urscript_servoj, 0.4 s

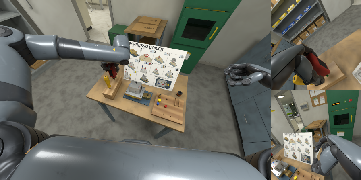R joints 80 137 -111 121 -9 37 149, 428 -368 1126, 11 76 -64, 99 -14 -1, 7, tips 17 29 108, 25 63 109, 6 44 74, -13 41 67. L joints 87 58 -93 111 74 -102 148, 565 209 999, -2 0 -100, -20 -98 1, 60, tips 17 -8 124, 27 -84 125, 6 -83 125, -13 -40 67. Torso joints 689. Base. Head 5 56. Camera 121 6 1431, 56 5 -83, 9 -100 0
servoj([1.4023, 2.3863, -1.9287, 2.1158, -0.1576, 0.6506, 2.5996]) # right
rq_move(236) # right
set_thumb([0.017, 0.029, 0.108]) # right
set_index([0.025, 0.063, 0.109]) # right
set_middle([0.006, 0.044, 0.074]) # right
set_ring([-0.013, 0.041, 0.067]) # right
servoj([1.5210, 1.0209, -1.6164, 1.9287, 1.2899, -1.7811, 2.5782]) # left
rq_move(97) # left
set_thumb([0.017, -0.008, 0.124]) # left
set_index([0.027, -0.084, 0.125]) # left
set_middle([0.006, -0.083, 0.125]) # left
set_ring([-0.013, -0.040, 0.067]) # left
set_torso([0.689])
set_base([0.000, 0.000, 0.0000])
set_head([0.0928, 0.9774])

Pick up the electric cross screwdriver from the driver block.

set_index([0.026, 0.063, 0.109]) # right
rq_move(128) # left
set_thumb([0.017, -0.012, 0.124]) # left
set_index([0.027, -0.076, 0.125]) # left
set_middle([0.006, -0.075, 0.125]) # left
set_base([0.000, 0.000, 0.0001])
